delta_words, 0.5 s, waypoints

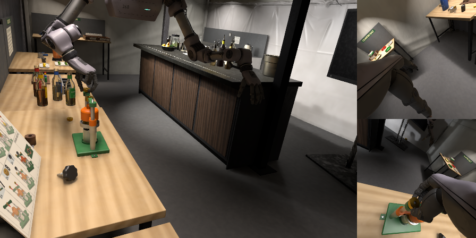R -367 313 1098, 0 100 0, 100 0 5, 19, tips 11 28 124, 22 64 126, 5 60 124, -12 43 55, -28 40 50. L 380 316 1252, 0 100 0, -45 0 89, 96, tips 15 12 123, 26 -105 124, 5 -106 125, -16 -106 122, -40 -102 103. Base. Camera 548, 4 35 94, 99 -11 0

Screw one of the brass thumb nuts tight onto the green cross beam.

R up 1 away 2 cw 1 close 12t500500500i500501500m500501500r500499501l500500500 L away 1 B500500500
